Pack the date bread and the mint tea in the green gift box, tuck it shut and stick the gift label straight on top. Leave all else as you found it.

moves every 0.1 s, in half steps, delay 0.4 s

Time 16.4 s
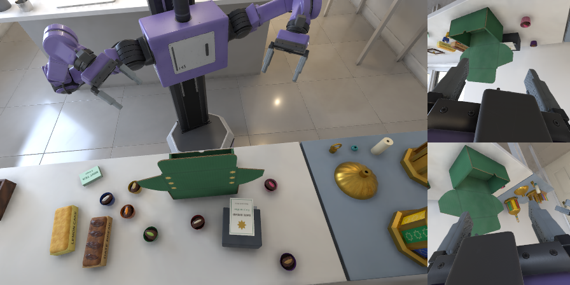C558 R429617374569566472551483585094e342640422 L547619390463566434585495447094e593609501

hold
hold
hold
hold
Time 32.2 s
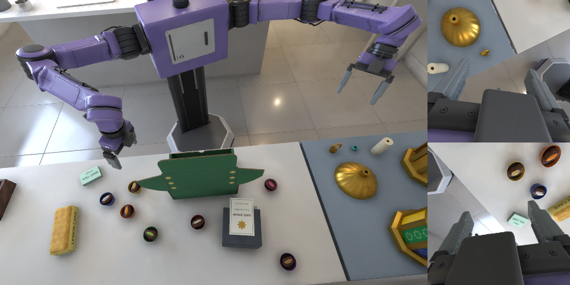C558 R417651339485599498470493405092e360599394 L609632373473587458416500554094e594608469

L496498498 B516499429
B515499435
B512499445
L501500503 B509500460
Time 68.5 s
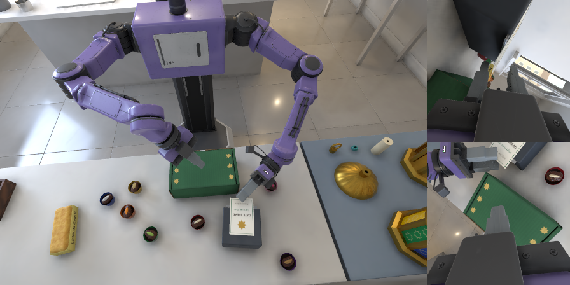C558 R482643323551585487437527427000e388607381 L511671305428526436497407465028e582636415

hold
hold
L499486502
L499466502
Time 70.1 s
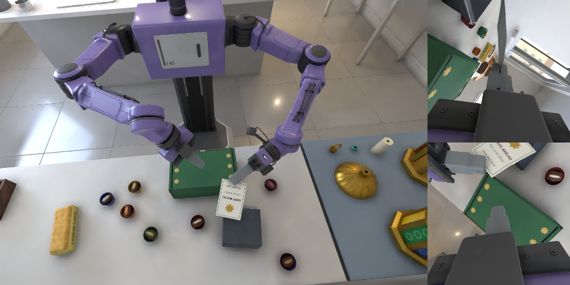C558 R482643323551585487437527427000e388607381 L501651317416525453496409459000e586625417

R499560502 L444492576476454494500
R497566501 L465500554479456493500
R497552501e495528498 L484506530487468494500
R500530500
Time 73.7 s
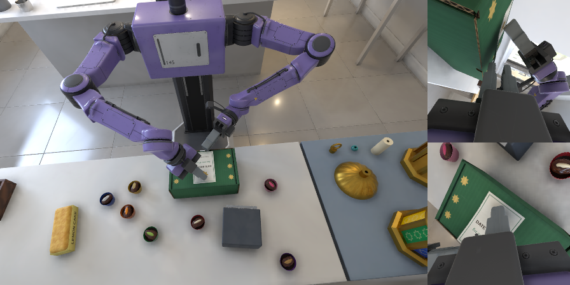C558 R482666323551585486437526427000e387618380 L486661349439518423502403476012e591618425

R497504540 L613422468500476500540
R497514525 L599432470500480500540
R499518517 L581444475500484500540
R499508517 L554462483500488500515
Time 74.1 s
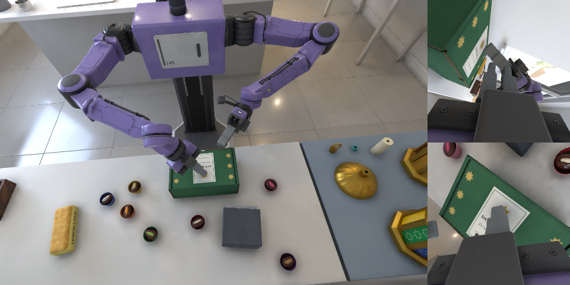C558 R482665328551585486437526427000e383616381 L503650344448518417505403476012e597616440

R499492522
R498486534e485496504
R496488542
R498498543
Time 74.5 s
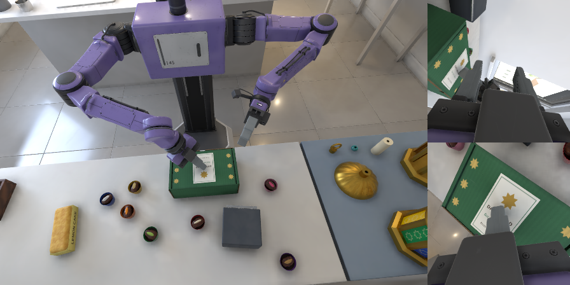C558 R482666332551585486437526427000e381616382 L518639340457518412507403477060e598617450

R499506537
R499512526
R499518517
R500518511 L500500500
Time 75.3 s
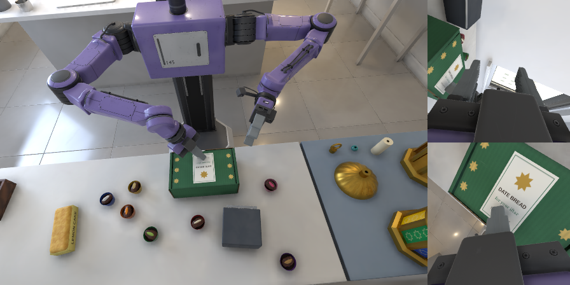C558 R482667342551585486437526427000e377616383 L520638339459518411507403477060e598617451

R499458506502500501540
R499432508502500501540e497472503
R499412513500500500540
R498394519500500500521
R498378523e495440511
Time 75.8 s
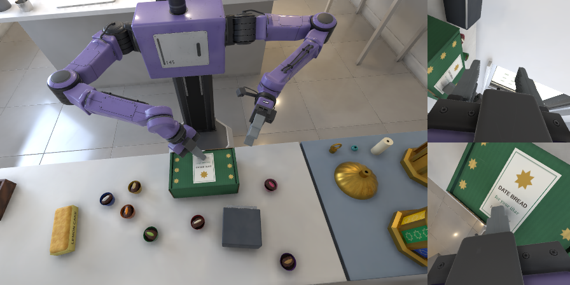C558 R482667342551585486437526427000e376614383 L520638339459518411507403477060e598617451

R498382523e497442512
R499400522e500456509
R501436513
hold
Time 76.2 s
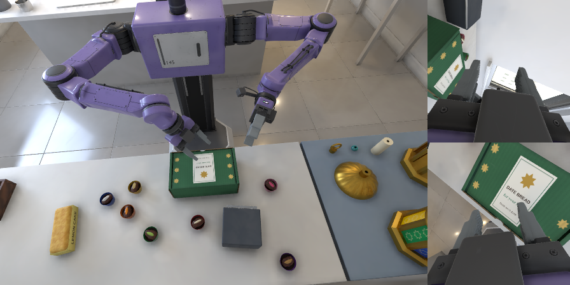C558 R481652344551585486437526427060e376607385 L520638339459518411507403477060e598617451

hold
R500498500
R500498500
hold
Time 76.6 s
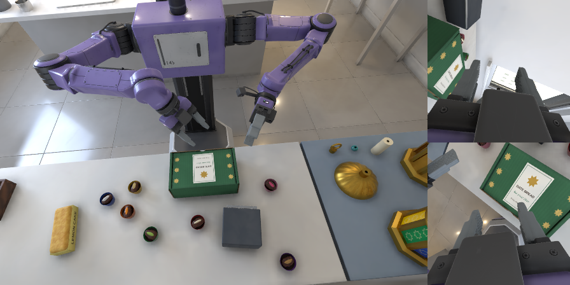C558 R481637348551585486437526427060e376601386 L520638339459518411507403477060e598617451

hold
hold
hold
hold
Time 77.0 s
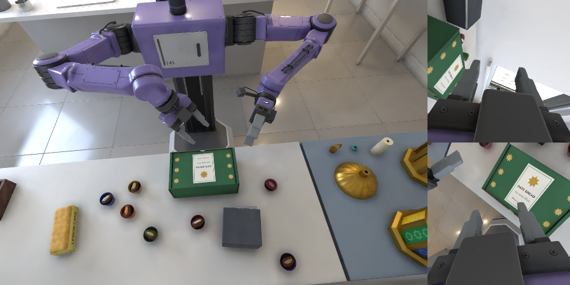C558 R481637348551585486437526427060e376601386 L520638339459518411507403477060e598617451

hold
hold
hold
hold
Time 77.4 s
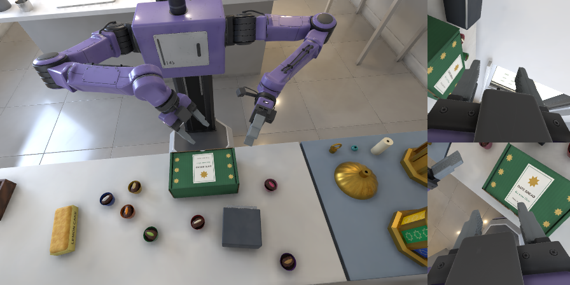C558 R481637348551585486437526427060e376601386 L520638339459518411507403477060e598617451

hold
hold
hold
hold
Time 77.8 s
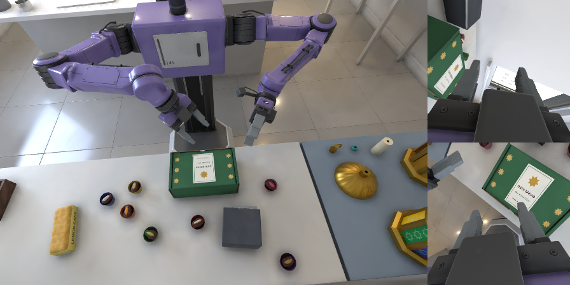C558 R481637348551585486437526427060e376601386 L520638339459518411507403477060e598617451

done
